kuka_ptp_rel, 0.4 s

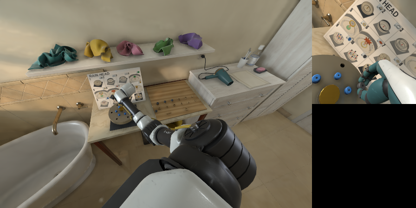R joints 33 8 71 -1 -67 13, 614 -320 942, 0 0 -100, 97 -25 0, 13, tips 15 33 124, 24 60 125, 6 61 125, -10 43 56, -22 41 51. Torso joints 458. Base. Head -47 48. Camera 46 -61 1558, 46 -49 -74, -73 -68 0

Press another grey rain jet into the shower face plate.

PTP_REL {A1 0.06, A2 -0.03, A3 -1.34, A4 -0.02, A5 1.23, A6 0.03}
GRIP(0.1)
SET_thumb({thumb_x 0.5, thumb_y 5.1, thumb_z -2.1})
SET_index({index_x -0.2, index_y -2.7, index_z -0.9})
SET_middle({middle_x -0.5, middle_y -3.4, middle_z -1.8})
